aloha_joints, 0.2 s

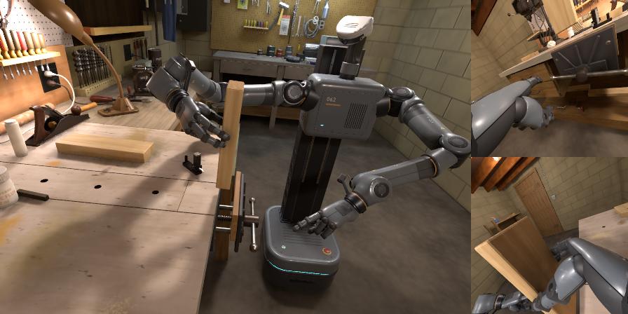R joints 22 82 8 73 132 -78 18, 564 -459 1074, -1 89 -45, 100 0 -1, 83, tips 17 -4 124, 28 96 125, 6 96 124, -14 43 56. L joints 68 31 -84 92 46 -23 50, 573 -169 777, -1 -36 -93, -63 73 -28, 16, tips 22 -59 112, 33 -143 96, 6 -40 65, -13 -38 60. Torso joints 525. Camera 1155 -418 1322, -88 -1 -47, -5 100 8
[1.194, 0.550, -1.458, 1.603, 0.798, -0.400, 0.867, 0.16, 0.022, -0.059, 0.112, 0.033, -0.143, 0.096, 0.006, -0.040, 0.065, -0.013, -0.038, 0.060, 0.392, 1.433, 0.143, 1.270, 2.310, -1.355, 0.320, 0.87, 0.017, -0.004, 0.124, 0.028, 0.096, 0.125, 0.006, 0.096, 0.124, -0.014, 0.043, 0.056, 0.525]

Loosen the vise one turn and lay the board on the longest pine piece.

[1.206, 0.570, -1.465, 1.616, 0.824, -0.394, 0.855, 0.16, 0.022, -0.059, 0.113, 0.034, -0.144, 0.096, 0.006, -0.040, 0.065, -0.013, -0.037, 0.060, 0.527, 1.481, 0.104, 1.194, 2.258, -1.455, 0.341, 0.71, 0.020, 0.031, 0.124, 0.027, 0.078, 0.126, 0.006, 0.078, 0.124, -0.013, 0.043, 0.056, 0.525]
